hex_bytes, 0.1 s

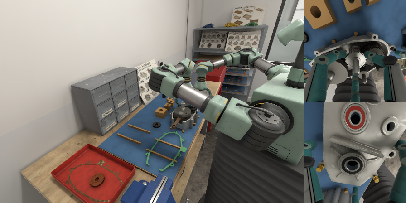R 336 531 996, 1 100 1, 71 0 -71, 142, tips 0 -99 136, 86 49 135, -85 49 136. L 180 457 804, 0 100 0, 34 0 94, 51, tips 0 34 147, 30 -17 146, -29 -17 146. Base. Camera 567, -3 47 88, 100 6 0

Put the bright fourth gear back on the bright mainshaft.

8008008008008008000018008008008008008008008008008008008008008008009B38008008008008008007E97F0801800800800
